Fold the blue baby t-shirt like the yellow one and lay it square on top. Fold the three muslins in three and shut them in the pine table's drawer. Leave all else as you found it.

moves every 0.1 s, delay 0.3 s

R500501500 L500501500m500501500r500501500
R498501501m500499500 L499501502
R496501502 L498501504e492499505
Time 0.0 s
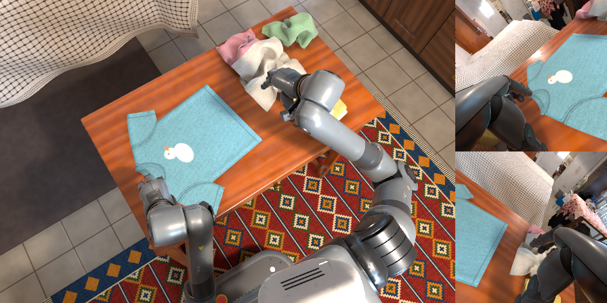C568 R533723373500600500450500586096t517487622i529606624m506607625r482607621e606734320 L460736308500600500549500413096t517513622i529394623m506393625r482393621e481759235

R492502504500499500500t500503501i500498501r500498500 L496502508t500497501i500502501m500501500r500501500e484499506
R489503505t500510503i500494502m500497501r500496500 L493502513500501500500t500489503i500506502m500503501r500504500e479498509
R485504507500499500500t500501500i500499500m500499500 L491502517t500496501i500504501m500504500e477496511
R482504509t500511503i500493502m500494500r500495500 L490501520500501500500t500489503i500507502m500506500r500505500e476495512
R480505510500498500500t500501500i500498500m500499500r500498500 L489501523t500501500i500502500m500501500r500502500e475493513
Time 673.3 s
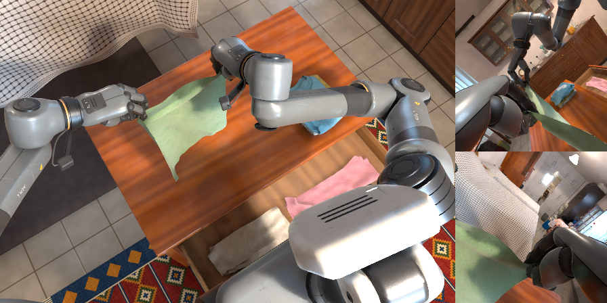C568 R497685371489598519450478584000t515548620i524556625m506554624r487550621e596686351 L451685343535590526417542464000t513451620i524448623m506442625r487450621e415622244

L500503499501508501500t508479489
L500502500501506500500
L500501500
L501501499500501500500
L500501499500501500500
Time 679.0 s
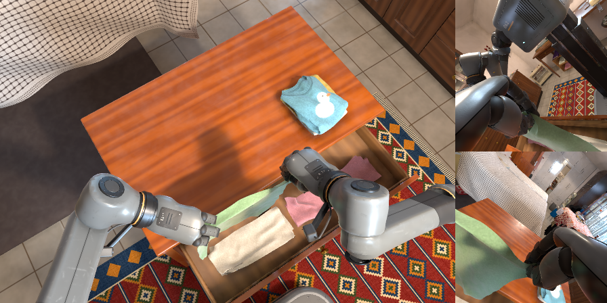C568 R534694309494599509449489585000t515548620i524556625m506554624r487550621e631690297 L487694281534594509410530532000t512451620i524449623m506441626r487451621e449624208

hold
hold
hold
hold
hold
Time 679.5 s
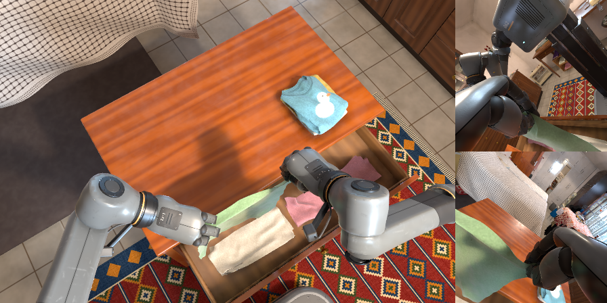C568 R534694309494599509449489585000t515548620i524556625m506554624r487550621e631690297 L487694281534593509410530532000t512451620i524449623m506441626r487451621e449624208

hold
hold
hold
hold
hold
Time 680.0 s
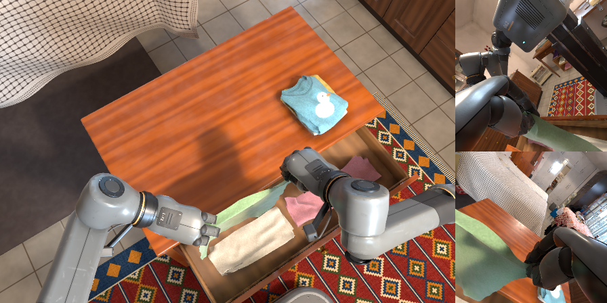C568 R534694309494599509449489585000t515548620i524556625m506554624r487550621e631690297 L487694281534593509410530532000t512451620i524449623m506441626r487451621e449624208

hold
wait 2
R501502499 L501502499
R501503498 L502503497
R502504496499500499500e496508496 L502505496500500501500
R503505495e491519488 L503506495
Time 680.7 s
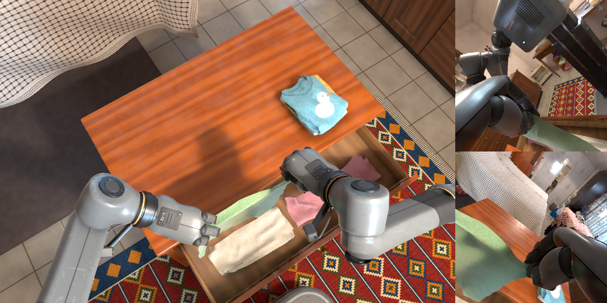C568 R534694309494599509449489585000t515548620i524556625m506554624r487550621e631690297 L487694281534594509410530532000t512451620i524449623m506441626r487451621e449624208

R504506493499500499500e488528481 L504508493
R505507492499500499500e486531476 L505510492500501501500
R506508492499500499500e486530474 L505510492
R506509492499500499500e486527473 L505510492499500501500e500497497
R505510491499500499500e486524472 L505511492e500497498
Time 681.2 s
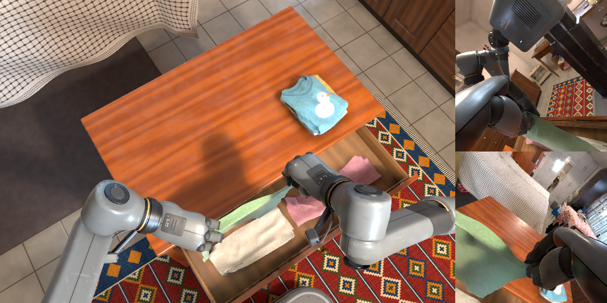C568 R536696307495600507448491585000t515548620i524556625m506554624r487550621e628697291 L489697278533594509410529532000t512451620i524449623m506441626r487451621e449624207

R505509491499500498500e487520472 L505510492
R506509492499500498500e488517473 L505511492
R505510492499501499500e489516473 L505512492500500501500
R505510492499501499500e490514473 L505512492
R505510492499500499500e491512473 L505510492
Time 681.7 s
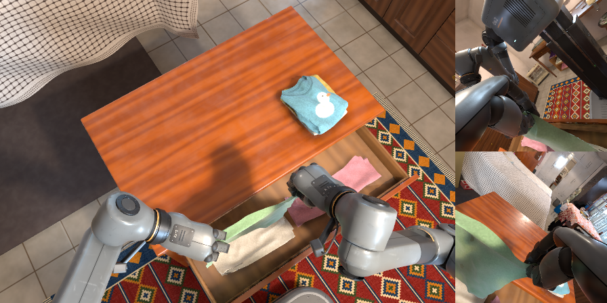C568 R539700302497600505448494585000t515548620i524556625m506554624r487550621e622712275 L491702274532594508410528533000t512451620i524449623m506441626r487451621e448624206

R505510492499500499500e492510474 L505511492
R505510492499500499500e492509474 L504511492
R505510492499500499500e493507474 L504511492
R505510492499500499500e494506475 L504512492
R504510492499500499500e496504476 L505512493
